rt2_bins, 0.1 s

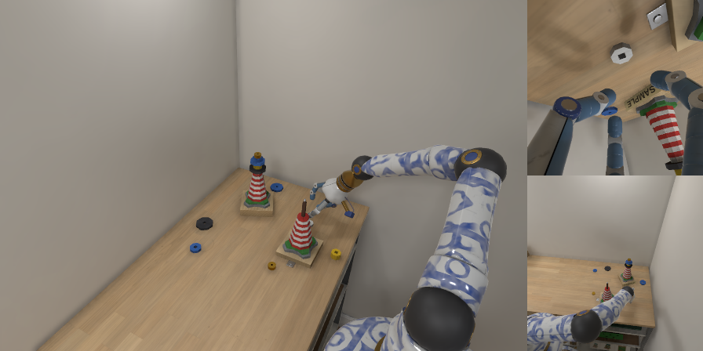R 527 -364 81, 54 2 -84, 64 64 42, 45, tips 0 -8 147, 43 25 147, -29 17 147. Base. Camera 59 491 843, 53 -64 -56, -76 -65 2

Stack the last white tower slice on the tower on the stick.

0 128 128 121 128 128 128 175 128 128 128 128 128 128 128 128 128 128 128 128
